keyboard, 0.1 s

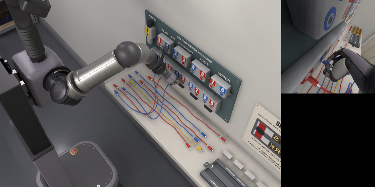R 115 1127 1000, 23 87 44, 66 19 -73, 0, tips 12 32 90, 15 50 92, 6 38 52, -9 36 47. Base. Camera 1269, -3 77 63, 100 4 0

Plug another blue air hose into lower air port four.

> r1 w1 i1 j1
